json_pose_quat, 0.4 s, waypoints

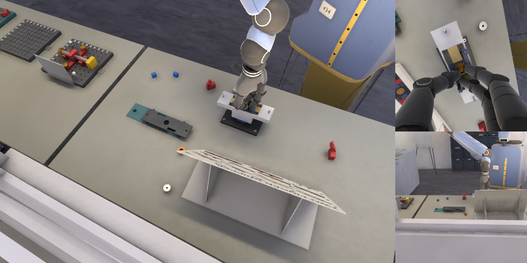R 612 3 963, -8 -5 -100, -100 4 7, 3, tips 0 -13 176, 15 17 179, -15 7 177. Base. Camera 1088 377 1746, -29 -44 -85, -77 63 -6
{"arm": {"position": [0.612, 0.003, 0.963], "rotation": [0.045, 0.693, -0.719, -0.009], "gripper": 0.003, "thumb": [0.000, -0.013, 0.176], "index": [0.015, 0.017, 0.179], "middle": [-0.015, 0.007, 0.177]}, "base": [0.000, 0.000, 0.000]}

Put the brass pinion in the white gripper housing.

{"arm": {"position": [0.611, 0.003, 0.960], "rotation": [0.047, 0.694, -0.718, -0.011], "gripper": 0.023, "thumb": [0.000, -0.025, 0.177], "index": [0.015, 0.022, 0.178], "middle": [-0.015, 0.021, 0.178]}}
